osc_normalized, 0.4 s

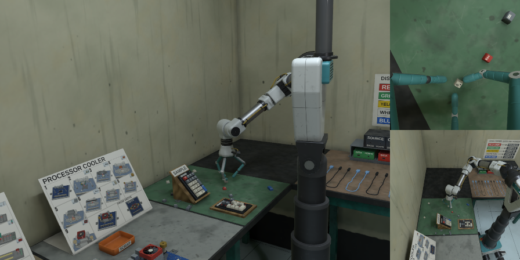R 462 -387 0, 0 0 -100, 85 52 0, 40, tips 0 -27 168, 22 13 168, -23 13 168. Base. Camera -156 1266 724, 42 -88 -24, -91 -42 -6

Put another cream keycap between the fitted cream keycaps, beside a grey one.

[0.002, -0.005, -0.007, 0.000, 0.000, 0.000, 0.54, 0.000, 0.000, 0.000, 0.000, 0.000, 0.000, 0.000, 0.000, 0.000, 0.000, 0.000, 0.000]
